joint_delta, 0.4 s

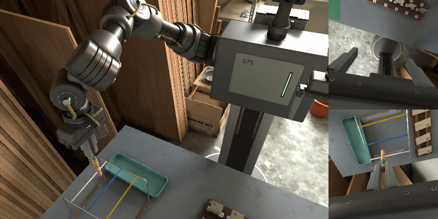R joints 130 22 -145 65 -74 48 36, 617 -376 265, 0 0 -100, 100 -7 0, 10. L joints 148 25 -101 122 -72 52 -169, 357 148 356, 0 0 -100, 0 -100 0, 110. Torso joints 667. Base. Camera 913 -18 785, -68 -32 -67, -42 91 -1

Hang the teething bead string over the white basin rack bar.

R497511513519504483514490
